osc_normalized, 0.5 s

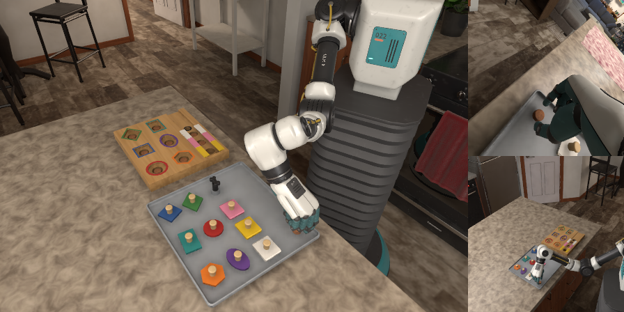R 580 -28 33, 0 0 -100, 21 98 0, 18, tips 15 24 124, 15 70 126, 6 43 74, -10 40 66, -22 39 60. Base. Camera 1086 105 662, -66 -40 -64, -51 86 -1

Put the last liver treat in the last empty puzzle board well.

[0.002, 0.003, -0.065, 0.000, 0.000, 0.000, 0.63, 0.000, 0.000, 0.000, 0.000, 0.000, 0.000, 0.000, 0.000, 0.000, 0.000, 0.000, 0.000, 0.000, 0.000, 0.000, 0.000, 0.000, 0.000]
